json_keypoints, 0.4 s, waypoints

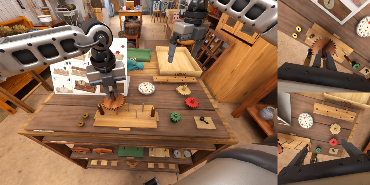R 426 -358 259, 0 0 -100, 0 -100 0, 110. L 416 -47 171, 0 0 -100, -9 -100 0, 15. Base. Head -23 45. Camera 115 -31 463, 65 -27 -71, -39 -92 0
{"right": {"points": [426.3, -358.4, 379.1, 426.4, -293.4, 259.1, 426.3, -423.4, 259.0]}, "left": {"points": [415.8, -46.9, 290.9, 414.5, -64.2, 170.8, 417.6, -29.5, 170.9]}, "base": [0.0, 0.0, 0.000], "head": [-0.397, 0.785]}

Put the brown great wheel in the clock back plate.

{"left": {"points": [415.4, -47.5, 250.0, 414.9, -57.4, 130.0, 416.7, -37.4, 130.0]}, "base": [0.1, 0.0, 0.000], "head": [-0.394, 0.785]}
